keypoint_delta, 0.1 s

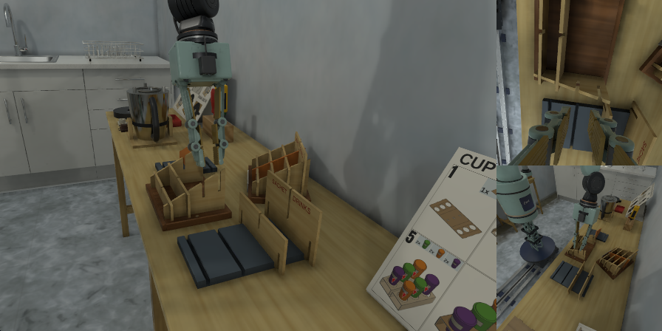R -77 272 721, 13 94 -31, 91 1 41, 30. Base. Camera 440, 2 38 93, 100 -4 0

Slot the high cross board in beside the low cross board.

R551502457504498497504498497 B500500500
